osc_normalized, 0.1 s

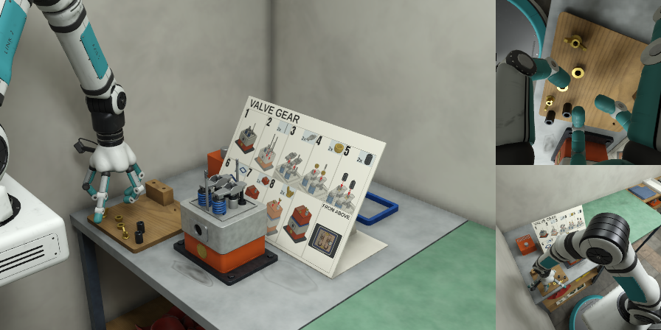R 447 264 68, 0 0 -100, 84 -55 0, 42, tips 0 -29 133, 111 -36 131, 17 24 132, -17 23 133, -111 -36 131. Base. Camera -161 -920 755, 59 69 -42, 75 -66 -1

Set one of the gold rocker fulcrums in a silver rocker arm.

[-0.002, 0.002, -0.046, 0.000, 0.000, 0.000, 0.47, 0.000, 0.014, 0.002, 0.000, 0.000, 0.000, -0.007, -0.010, 0.000, 0.007, -0.010, 0.000, 0.000, 0.000, 0.000, 0.000, 0.000, 0.000]
